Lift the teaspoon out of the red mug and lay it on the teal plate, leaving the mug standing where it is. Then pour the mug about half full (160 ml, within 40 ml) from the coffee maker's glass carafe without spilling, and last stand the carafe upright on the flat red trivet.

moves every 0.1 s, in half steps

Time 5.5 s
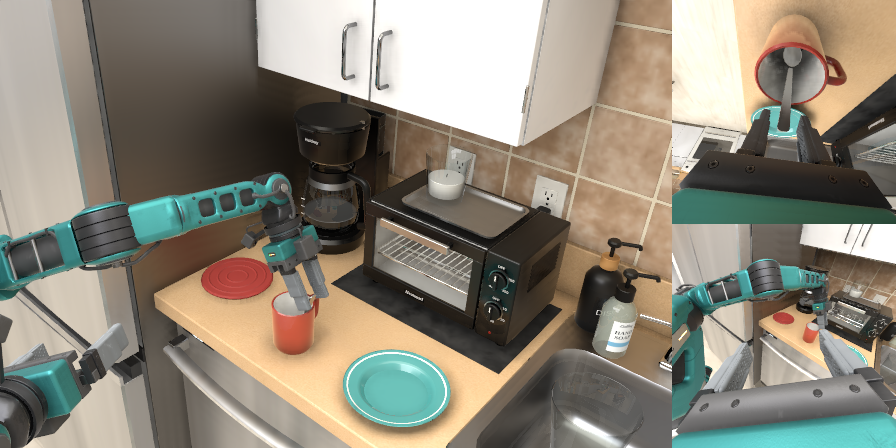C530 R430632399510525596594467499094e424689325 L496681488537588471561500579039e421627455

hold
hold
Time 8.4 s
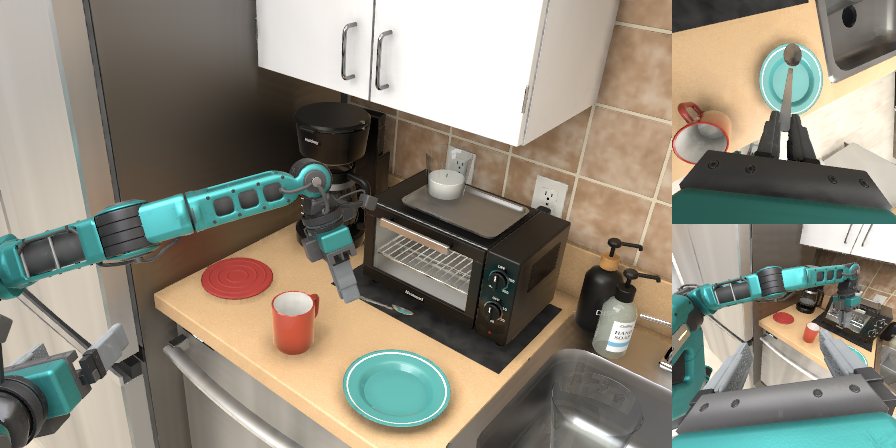C530 R430632399510525596594467499094e424689325 L513670475533592479523471407015e425632466

L507568494527568488500
L506576496525568487500
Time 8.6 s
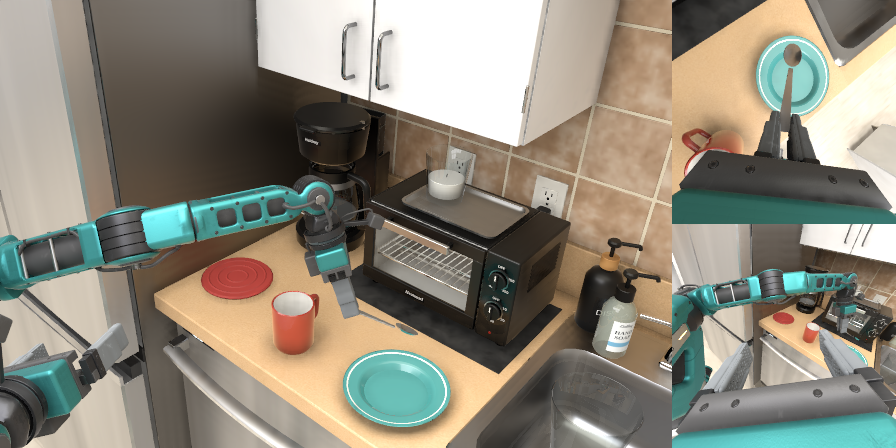C530 R430632399510525596594467499094e424689325 L513678474532593480497480402015e426633464

L507582494525568487500
L507578494525564487500
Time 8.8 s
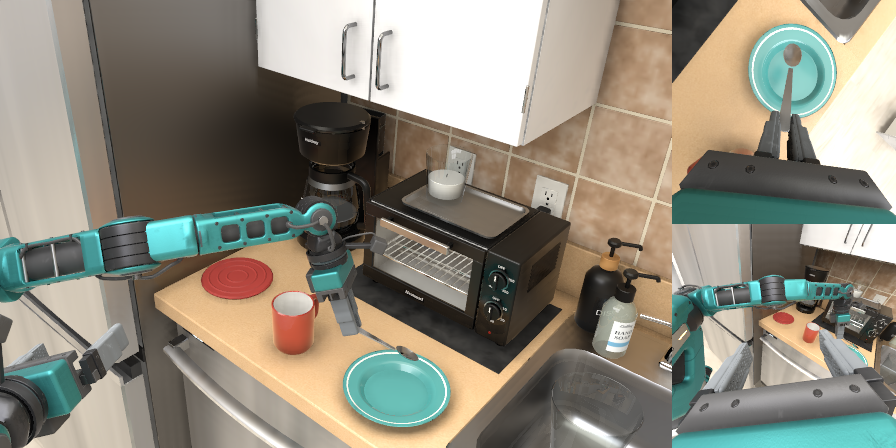C530 R430632399510525596594467499094e424689325 L514687474531593481471490405015e427637462

L506560496520550489500
L503540497514534493500
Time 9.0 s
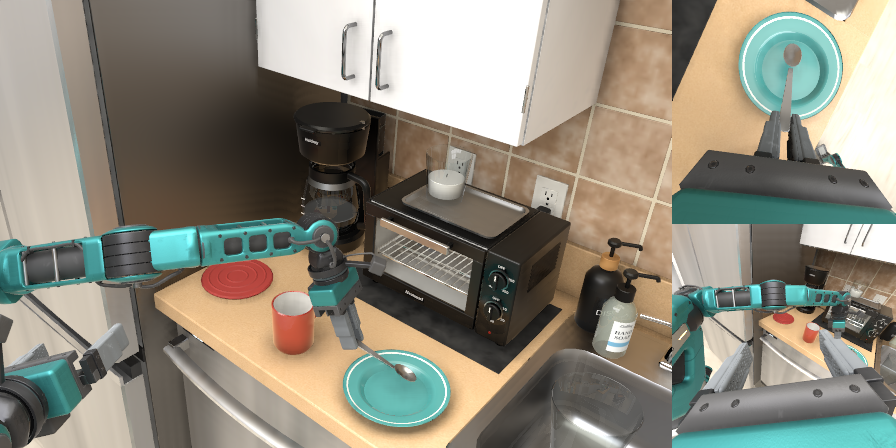C530 R430632399510525596594467499094e424689325 L515693473531593482455498411015e427640461

L503520499508518497500
hold
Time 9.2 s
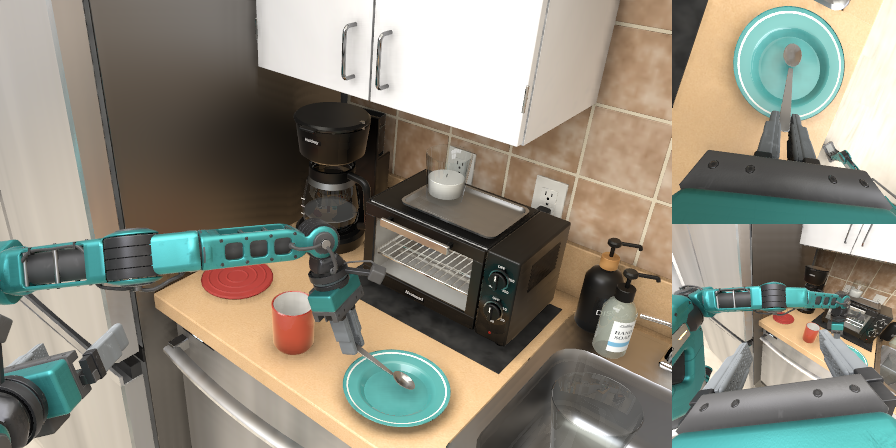C530 R430632399510525596594467499094e424689325 L515695473531593482451500413015e428641461

hold
hold
hold
